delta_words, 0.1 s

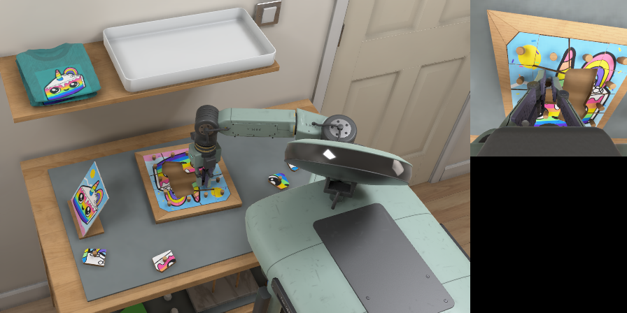R 31 1412 1286, 0 100 0, -91 0 -42, 9. Base. Camera 1463, 7 71 70, 100 -9 0

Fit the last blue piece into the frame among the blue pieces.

R right 1 down 4 near 1 close 3
